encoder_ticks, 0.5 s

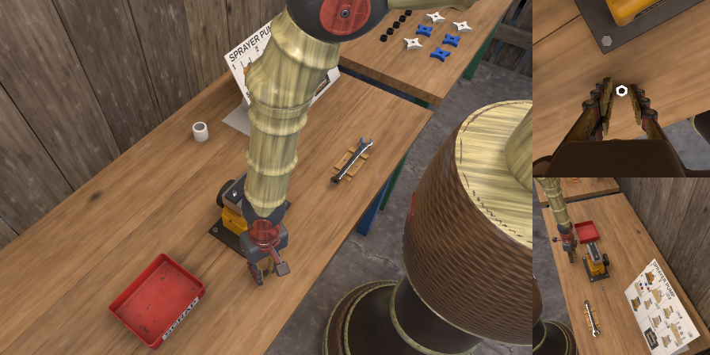R joints -16 45 49 81 3 5 58, 477 132 21, 0 0 -100, -70 -72 0, 28. Torso joints 452. Camera 354 503 902, 18 -58 -80, -96 -29 0
1863,2555,2603,2971,2079,2106,2706,28,452

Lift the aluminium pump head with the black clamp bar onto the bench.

1869,2501,2601,3011,2066,2123,2674,68,452
